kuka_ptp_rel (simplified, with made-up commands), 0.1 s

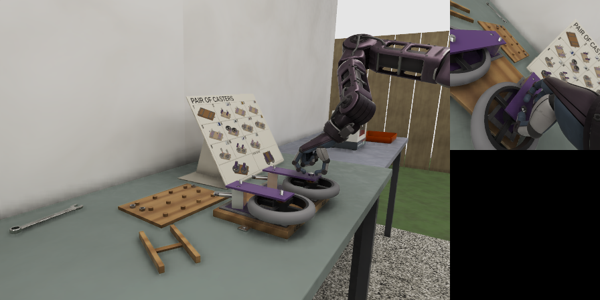R joints 109 30 -131 131 44 -73 124, 437 -86 76, 0 0 -100, 99 -16 0, 12, tips 14 22 90, 17 55 92, 6 37 54, -8 35 48, -18 35 44. Torso joints 641. Base. Camera 371 726 307, 34 -92 -21, -94 -35 1

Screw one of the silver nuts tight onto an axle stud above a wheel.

PTP_REL {A1 -1.01, A2 4.58, A3 1.45, A4 -1.37, A5 0.17, A6 8.31, A7 -15.08}
GRIP(11.6)
SET_middle({middle_x -1.0, middle_y 0.1, middle_z 1.9})
SET_ring({ring_x 0.0, ring_y -0.2, ring_z 4.1})
SET_little({little_x 0.8, little_y -1.3, little_z 2.0})
